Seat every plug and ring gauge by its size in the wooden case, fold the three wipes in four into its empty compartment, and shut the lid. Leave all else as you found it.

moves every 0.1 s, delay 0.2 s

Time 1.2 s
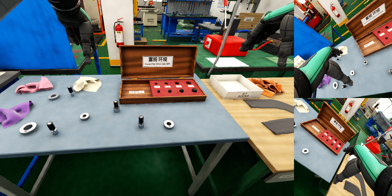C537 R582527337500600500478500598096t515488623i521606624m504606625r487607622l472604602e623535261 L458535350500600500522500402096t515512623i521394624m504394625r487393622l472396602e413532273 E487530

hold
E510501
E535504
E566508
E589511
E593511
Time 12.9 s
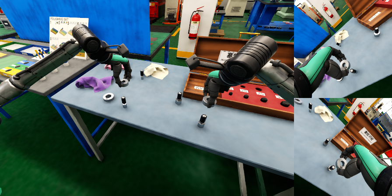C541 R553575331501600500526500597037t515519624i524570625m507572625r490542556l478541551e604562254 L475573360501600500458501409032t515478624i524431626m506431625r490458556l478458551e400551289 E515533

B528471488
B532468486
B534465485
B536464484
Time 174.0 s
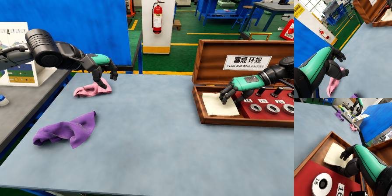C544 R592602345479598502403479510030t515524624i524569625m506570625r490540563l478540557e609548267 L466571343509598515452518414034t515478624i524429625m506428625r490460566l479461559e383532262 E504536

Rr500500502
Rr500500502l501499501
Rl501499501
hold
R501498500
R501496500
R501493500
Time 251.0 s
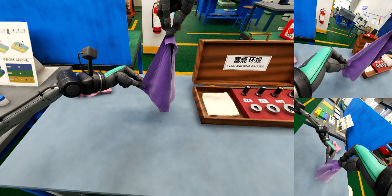C544 R516524333489599505409488540000t516542625i524547625m508551626r490543556l478542551e601497264 L497569336587549495491505400000t514459626i524451625m505450626r490458556l478458551e390567259 E504536

R506502494 L489491495504501510500
R506502494500500498500 L489489494505501511500
R506503493 L489488493505502512500
R506504493499500498500e504498494 L489487494505502512500
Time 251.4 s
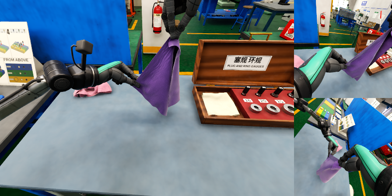C544 R519525331490599504409489540000t516542625i524548625m508551626r490543556l478542551e603497262 L492565334579561497489510401000t514459626i524451625m505450626r490457556l478458551e387561259 E504536

R506504494 L489487494505501512500
R505504493499499499500 L489487493505501512500
R505505493500499498500 L490486493505502512500
R505506493 L491486493506502512500
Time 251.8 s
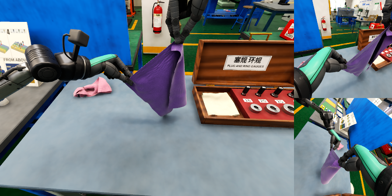C544 R521527328492600503409492540000t516542625i524548625m508551626r490543556l478542551e604497260 L487561331567575501485515402000t514459626i524451625m505450626r490457556l478458551e385556259 E504536

R504506494499500499500 L491486493506502512500
R503506494499500498500 L492485493505501512500
R503506494 L492485493505501512500
R502506494499499499500 L493486493505502512500
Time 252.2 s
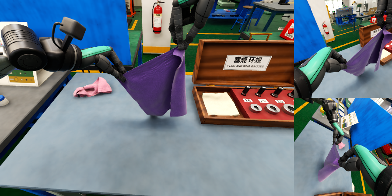C544 R523530325494600503408494539000t516542625i524548625m508552626r490543556l478542551e607498258 L482555329552585507480520404000t514459626i524450626m505450626r490457556l478458551e384551260 E504536

R502507494499499499500 L494486493505502512500
R501507495499500498500 L495486493504501511500
R501507495 L495487494504501510500
R500507495500500499500 L496487494504501510500
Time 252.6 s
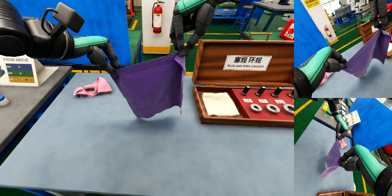C544 R524533322496600501408496538000t516542625i524548625m508552627r490543556l478542551e608499257 L479549326536592513474523406000t514459626i524450626m505451626r490457556l478458551e385548263 E504536

R500506495500499499500 L497488494504501509500
R500506496 L497489495504501509500
R500505497499500499500e499496498 L497490496504501508500
R500505497499500498500e499496498 L498491496503501506500
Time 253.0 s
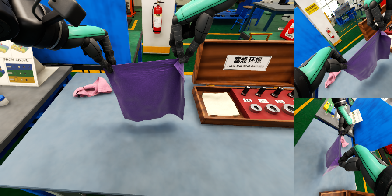C544 R524536320498600501407498538000t516542625i524548625m508552627r490543556l478542551e609500257 L477544323523596518469525408000t514459626i524450626m505451626r490457556l478458551e387545267 E504536

R499504497 L498492496502501506500
R499503497 L499494497502501505500
R500502498 L500495499501501503500
hold
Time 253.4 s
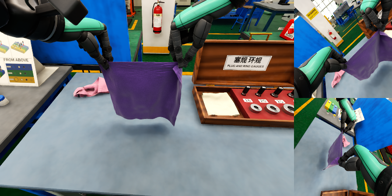C544 R523538319499600500407499538000t516543625i524548625m508552627r490543556l478542551e609499257 L475540322512597523465526410000t514459626i524450626m505451626r490457556l478458551e389542271 E504536

L499499500
hold
hold
hold
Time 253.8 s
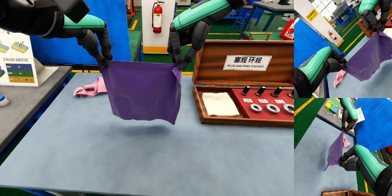C544 R523539318499600500407499538000t516543625i524548625m508552627r490543556l478542551e608499256 L475539321510597524464526410000t514459626i524450626m505451626r490457556l478458551e389542271 E504536

hold
hold
R502502501499502501500 L500498501501500500500
R502503501498503502500 L500497501
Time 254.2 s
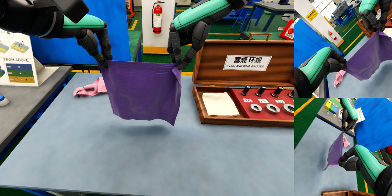C544 R523539318499600500407499538000t516543625i524548625m508552627r490543556l478542551e609499256 L475539321510597524464526410000t514459626i524450626m505451626r490457556l478458551e389542271 E504536

R502505501498504504500 L500496501
R502506502497506505500 L500495502501501499500
R502508502496507505500 L501494502
R502509502496507506500 L501494502501501499500
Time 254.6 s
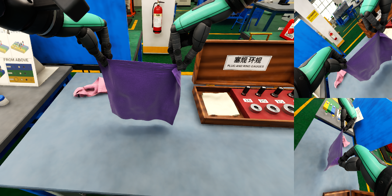C544 R523540318496600498409497541000t516543625i524548625m508552627r490543556l478542551e610500256 L475538322510596525464526411000t514459626i524450626m505451626r490457556l478458551e390542272 E504536

R502510502495508507500 L502493502501501499500e500496501
R502510503495510508500 L502492502501501499500
R502511503495511509500 L503492503501501499500
R501512502494511509500 L504492503502502499500
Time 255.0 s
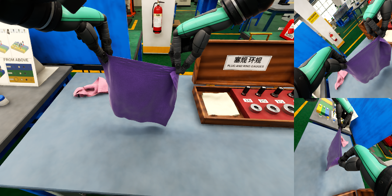C544 R523543319486599493414492551000t516543625i524548625m508552627r490543556l478542551e612503255 L476536322511596526463528412000t514459626i524450626m505451626r490457556l478458551e390541272 E504536

R501512503493511510500 L504491503502502499500
R500512503493512510500e506507495 L504490503502501498500
R499513503493512510500e506505494 L505491503502501498500
R499513503494512511500 L506491503502502499500
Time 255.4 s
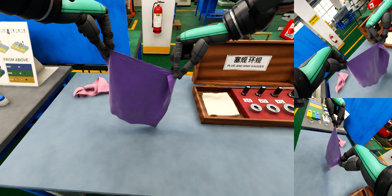C544 R522547320471595488425485565000t516543625i524549625m508552627r490543556l478542551e615507253 L478532324512595528461530413000t514459626i524450626m505451626r490457556l478458551e391540274 E504536

R499514503493513511500 L507491503502502499500
R498514503493513511500 L508491503502502498500
R497513503493513511500 L508491503
R496513502493513511500 L508491503502501499500
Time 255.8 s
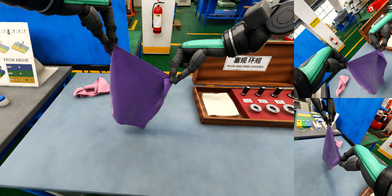C544 R521553321454587485441482579000t516543625i524549625m508552627r490543556l478542551e618511251 L480529325514594530460533415000t514459626i524450626m505451626r490457556l478458551e394539277 E504536

R496513502493513511500 L509491503502502498500
R496513503493513511500 L509492503502502498500
R495512503493513511500 L509493502502501499500
R494511503493513510500 L509493502502501499500
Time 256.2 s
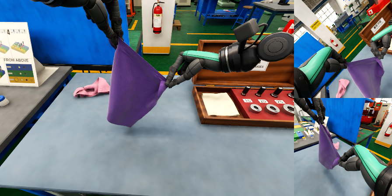C544 R519557322437577487460482590000t516543625i524549625m508552627r490543556l478542551e619513249 L484526326516593532459536416000t514459626i524450626m505451626r490457556l478458551e396538279 E504536

R494511502493512510500 L509493502502502498500
R495510501493511509500 L509494502502502498500
R496508501494509508500e487481506 L508495502
R497506502496508506500e492493506 L507495502501501499500
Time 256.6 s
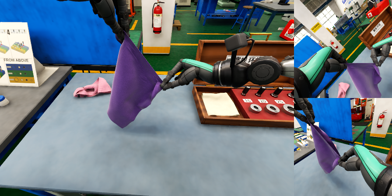C544 R515561324424564493480487597000t516543625i524549625m508552627r490543556l478542551e616507251 L488524327517592534458538418000t514459626i524450626m505451626r490457556l478458551e399538282 E504536

R497507502496508506500e495498506 L507496502502501499500
R496507502495508506500e495499507 L507496501
R496508501495508506500e496501507 L507495500501501499500
R496506501496507506500 L506495501
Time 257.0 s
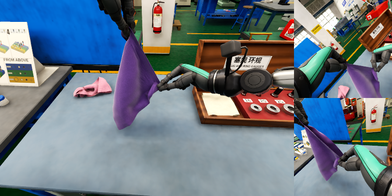C544 R513563325417555499493492599000t516543625i524549625m508552627r490543556l478542551e613502253 L491522328518591536457540419000t514459626i524450626m505451626r490457556l478458551e402537284 E504536

R496505500496506505500 L505497501501501499500
R497505500497505504500 L504497500
R498504500498504502500 L503498499
L501498499
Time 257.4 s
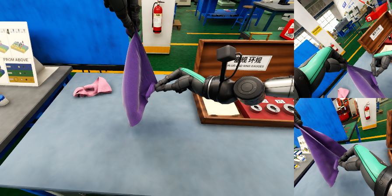C544 R511564325412548504504498600000t516543625i524548625m508552627r490543556l478542551e611502255 L494521329520591537456542420000t514459626i524450626m505451626r490457556l478458551e404537285 E504536

hold
R501502500499500500500
hold
hold
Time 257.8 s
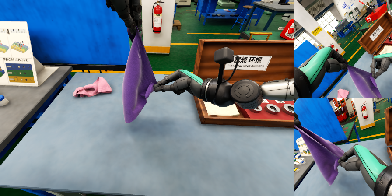C544 R511565325411546507507499600000t516543625i524548625m508552627r490543556l478542551e610502256 L495521329520591537456542421000t514459626i524450626m505451626r490457556l478458551e404537286 E504536

hold
Rt500510496i499498499m498495496r500499502l500499501
Rt499494499i500510501m499507498r500496504l501499504
Rt499482500i499520500m499517499r500498508l500499505
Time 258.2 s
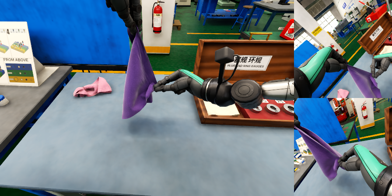C544 R511565325411546506507499600000t516543625i524548625m508552627r490543556l478542551e611502256 L495521329520591537456542421000t514459626i524450626m505451626r490457556l478458551e404537286 E504536

Rt500480501i500519500m500514500r500499505l500499503
Ri499513500m499511500r500500503l500500502
Rt500494500i500505500r500500502l500500502
Rr500500502
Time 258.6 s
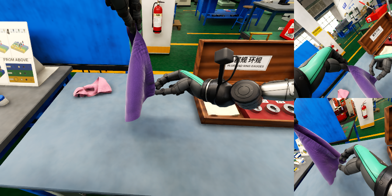C544 R511565325411546506507500600021t515529624i524565625m507566626r490540563l478540556e611502256 L494521329520591537456542421000t514459626i524450626m505451626r490457556l478458551e404537286 E504536

Rr500500502l500500502
hold
Rr500500501
Rl501499501
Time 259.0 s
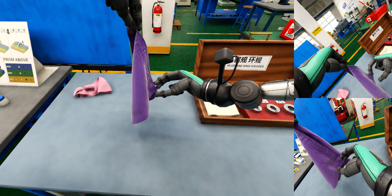C544 R511565325411546506507500600032t515524624i524570625m506571625r490540565l478540558e611502256 L494521329520591537456542421000t514459626i524450626m505451626r490457556l478458551e404537286 E504536

hold
hold
R502500500
R506501499
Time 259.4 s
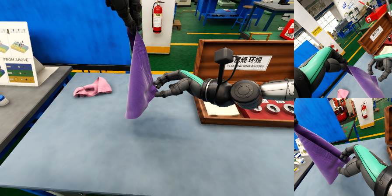C544 R511565325411546506507500600032t515524624i524570625m506571625r490540566l479539559e611502256 L495521329520591537456542421000t514459626i524450626m505451626r490457556l478458551e404537286 E504536

R511502499
R516502498e517516486
R520502498e518519483
R521503498e518519481
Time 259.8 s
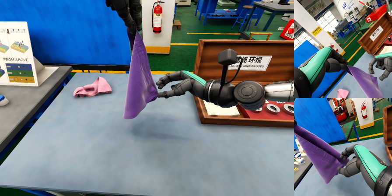C544 R513566325411546506507500600032t515524624i524570625m506571625r490540566l479539560e613504254 L495521329520591537456542421000t514459626i524450626m505451626r490457556l478458551e404537286 E504536

R520503498e515518482
R518502499e513516483
R513501499
R508501499
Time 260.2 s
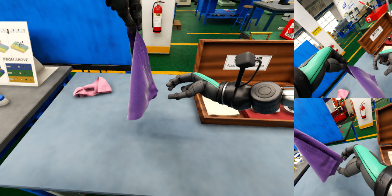C544 R522567324411546506507500600032t515524624i524570625m506571625r490540566l479539560e620512246 L495521329520591537456542421000t514459626i524450626m505451626r490457556l478458551e404537286 E504536

R504500500
hold
hold
hold
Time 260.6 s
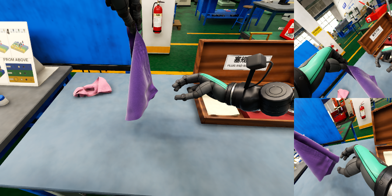C544 R526568324411546506507500600032t515524624i524570625m506571625r490540566l479539560e623515243 L494521329520591537456542421000t514459626i524450626m505451626r490457556l478458551e404537286 E504536

hold
hold
hold
hold
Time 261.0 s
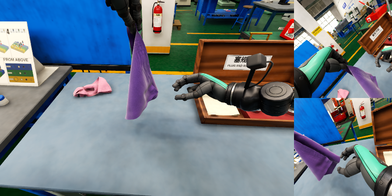C544 R526568324412546506507500600032t515524624i524570625m506571625r490540566l479539560e623515243 L495521329520591537456542421000t514459626i524450626m505451626r490457556l478458551e404537286 E504536

hold
hold
hold
hold
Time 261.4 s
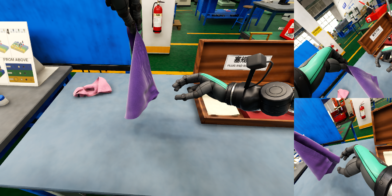C544 R526568324412546506507500600032t515524624i524570625m506571625r490540566l479539560e623515243 L495521329520591537456542421000t514459626i524450626m505451626r490457556l478458551e404537286 E504536

hold
hold
hold
hold
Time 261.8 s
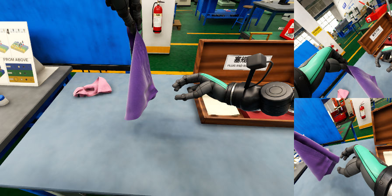C544 R526568324412546506507500600032t515524624i524570625m506571625r490540566l479539560e623515243 L495521329520591537456542421000t514459626i524450626m505451626r490457556l478458551e404537286 E504536

hold
hold
hold
hold
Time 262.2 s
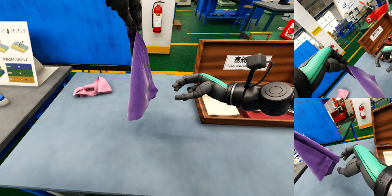C544 R526568324412546506507500600032t515524624i524570625m506571625r490540566l479539560e623515243 L495521329520591537456542421000t514459626i524450626m505451626r490457556l478458551e404537286 E504536

hold
hold
hold
hold
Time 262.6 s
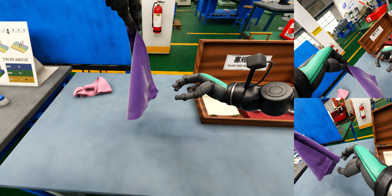C544 R526568324412546506507500600032t515524624i524570625m506571625r490540566l479539560e623515243 L495521329520591537456542421000t514459626i524450626m505451626r490457556l478458551e404537286 E504536

hold
hold
hold
Rt500501500i500499500
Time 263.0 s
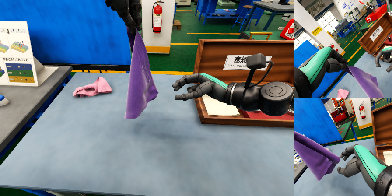C544 R526568324412546506507500600032t515524624i524570625m506571625r490540566l479539560e623515243 L495521329520591537456542421000t514459626i524450626m505451626r490457556l478458551e404537286 E504536

R499499501499499501500
R498499502497497502500t500506499i499497499m500497499r500500499l500500499
R496499505494494503500t500502500i500498500m500498500r500501500l500499500
R493498508492491504500t500503500m500499500r500501500
R492498510491490504500t501508498i500496499m500497499r500500498l500500499e498517515
R492498510490490505500t500501500i500499500m500499500r500499500l500501500e496520516 Le501501500
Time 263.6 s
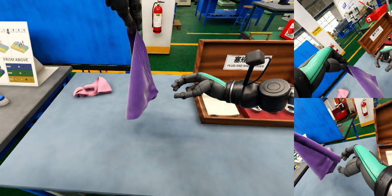C544 R525567325410544500502505600026t515527624i523568625m506569625r490540566l479539559e623517244 L495521329520591537456542421000t514459626i524450626m505451626r490457556l478458551e404537286 E504536

R492499510489490505500t499497501r500500501e494519518
R492497510490489505500t499495501i500502501m500500501r500500501l500500501e492516520 Le497498498
R492499509490489505500e491516519
R493497508491491505500e490514518
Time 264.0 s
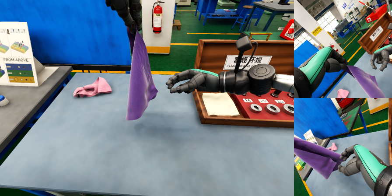C544 R522567329409536480486519597023t515529624i524566625m506568625r490540566l479539559e621525252 L495521329520591537456542421000t514459626i524450626m505451626r490457556l478458551e404537286 E504536

R494499506493493503500e492511513
R496499504496496502500
hold
hold
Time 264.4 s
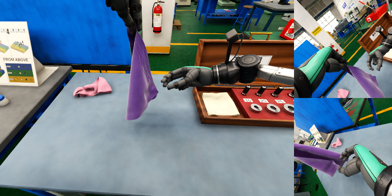C544 R519566332411526463471531591026t515527624i524568626m506567625r490540566l478539560e617531259 L495521329520591537456542421000t514459626i524450626m505451626r490457556l478458551e404537285 E504536

R500499500500500500500
hold
hold
hold
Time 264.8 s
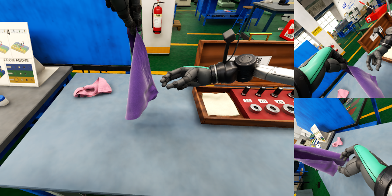C544 R518566332411525461470532590026t515527624i524568626m506567625r490540566l478539560e616531261 L495521329520591537456542421000t514459626i524450626m505451626r490457556l478458551e404537286 E504536

R499500499
R497501498e500505500
R494502496e500507500
R492503495e500505500
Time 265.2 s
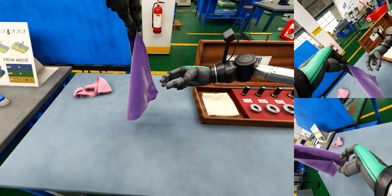C544 R518566332411525461470532590026t515527624i524568626m506567625r490540566l478539560e616531261 L495521329520591537456542421000t514459626i524450626m505451626r490457556l478458551e404537286 E504536

R490503495e499504502
R489503495e499505502
R490503495e499505501
R490503494e499504501
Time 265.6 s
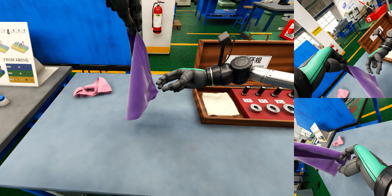C544 R514567330411525461470532590026t515527624i524568626m506567625r490540566l478539560e616533261 L495521329520591537456542421000t514459626i524450626m505451626r490457556l478458551e404537286 E504536

R490503494e498504502
R491504495e498506502
R493501497
R496502497
